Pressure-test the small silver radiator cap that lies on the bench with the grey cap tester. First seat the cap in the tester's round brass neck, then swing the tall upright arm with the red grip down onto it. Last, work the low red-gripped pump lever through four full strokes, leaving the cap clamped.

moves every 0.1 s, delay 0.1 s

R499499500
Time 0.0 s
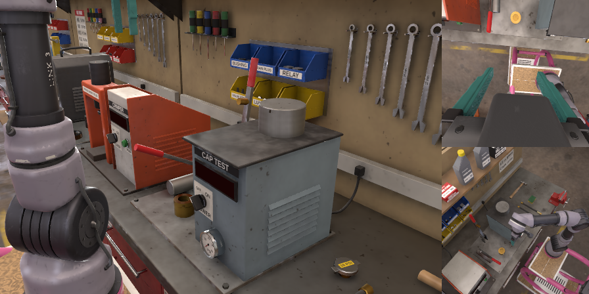C521 R442514484500600500558500418080e426476392

R506503496
R518510491500499500500
R530515483500498500500
R539518477500497500500
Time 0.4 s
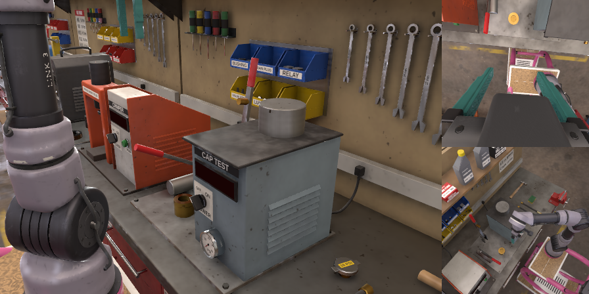C521 R449518480500600500559500419080e426476389

R545517473500497500500
R546517471500497500500
R546515470500497499500
R546514469500497499500
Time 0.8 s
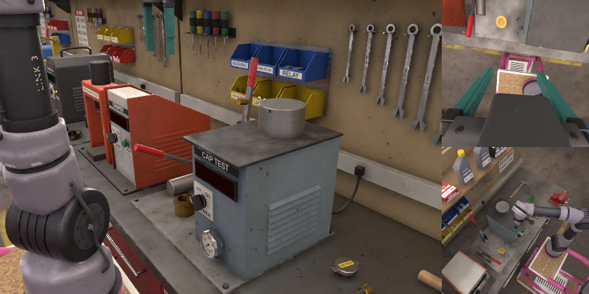C521 R466525470499600500562501421080e425476384

R546513469500497499500
R545513469500497500500
R545514470500497500500
R545514470499497499500
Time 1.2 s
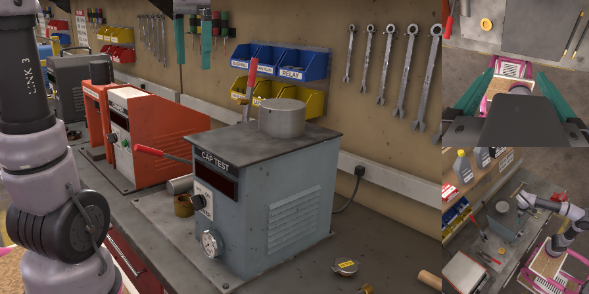C521 R486531456499600501565501424080e425476381

R546515470499497499500
R546516471500497499500
R546519473500497499500
R545520474500497499500
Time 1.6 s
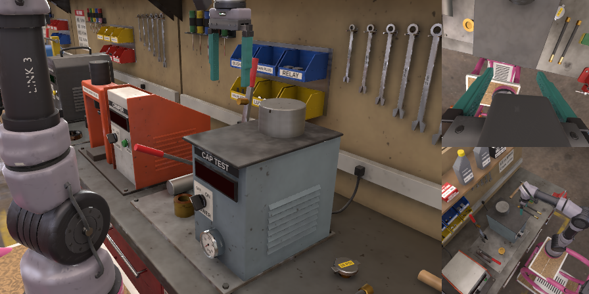C521 R506538444500600500569501428080e428476384

R545523476500497500500
R545524477500497500500
R544527480500497499500
R543530482500497499500
